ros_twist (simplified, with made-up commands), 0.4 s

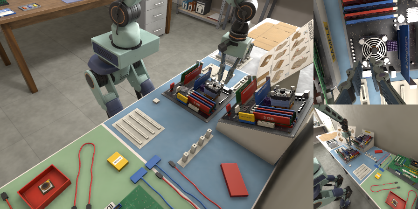R 501 133 114, 0 0 -100, -99 -13 0, 18. Base. Camera 771 -612 630, -47 55 -69, 73 68 5

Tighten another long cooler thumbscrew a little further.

twist: {linear: {x: 0.006, y: 0.004, z: -0.033}, angular: {x: -0.03, y: -0.01, z: 2.18}}
gripper: {position: 0.018}
cmd_vel: {linear: {x: 0.000, y: 0.000}, angular: {z: 0.000}}
